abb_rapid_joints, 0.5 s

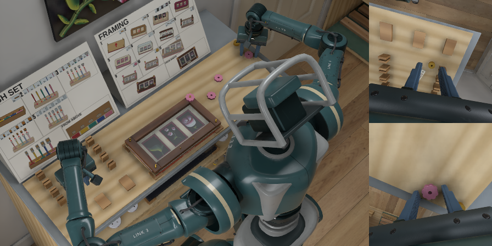R joints 72 64 -79 78 -96 84 -117, 488 -450 22, -1 1 -100, 76 64 0, 46. L joints 92 80 -87 108 -88 94 -151, 398 402 130, 0 0 -100, 0 100 0, 35. Torso joints 385. Base. Camera -326 693 1588, 39 -39 -83, -67 -74 3
T_ROB_R: MoveAbsJ [72.2,64.5,-79.2,78.2,-95.9,83.6,-116.9], vmax, fine, tool0;
T_ROB_R: g_MoveTo 46.0;
T_ROB_L: MoveAbsJ [91.5,79.6,-86.5,108.4,-88.1,94.3,-151.0], vmax, fine, tool0;
T_ROB_L: g_MoveTo 35.1;
Set_torso [385.4];
Set_base [0.0,0.0,0.0];

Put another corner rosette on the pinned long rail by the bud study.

T_ROB_R: MoveAbsJ [72.0,64.4,-79.2,78.1,-96.0,83.4,-116.3], vmax, fine, tool0;
T_ROB_R: g_MoveTo 19.0;
Set_base [0.0,0.1,0.0];
